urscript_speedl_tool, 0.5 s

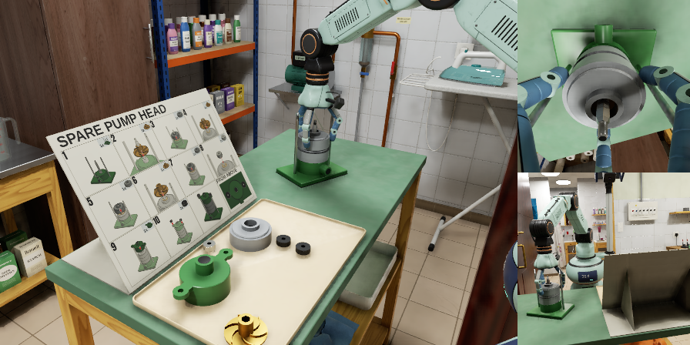R 156 384 1078, 1 100 0, -100 1 -5, 86, tips 0 -50 146, 45 25 147, -45 26 147. Base. Camera 1296, 0 42 91, 100 -1 0

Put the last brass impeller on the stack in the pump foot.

speedl(in_tool([0.067, 0.021, -0.208, -0.01, -0.01, 0.00]), a=5)
rq_move(71)
set_thumb([0.000, -0.016, 0.000])
set_index([0.013, 0.008, -0.001])
set_middle([-0.013, 0.008, -0.001])
set_base([0.000, 0.000, 0.000])
